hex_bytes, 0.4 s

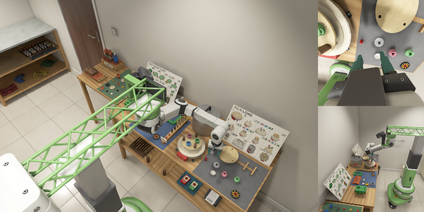R 328 1361 876, -1 100 0, 96 1 -29, 51. Base. Camera 2305, -3 71 71, 100 4 0

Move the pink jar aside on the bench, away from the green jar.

5C1B8E9DA81880DAF1750800800800
